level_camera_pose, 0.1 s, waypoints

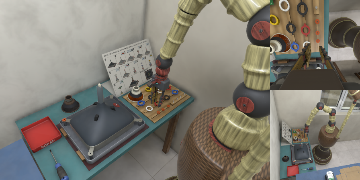R 165 739 800, -1 100 0, 65 1 -76, 32. Base. Camera 834, 3 63 77, 100 -5 0
R541685450499600500565501424032 B500500500

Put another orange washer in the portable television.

R547693450500600500567500425032 B501500500
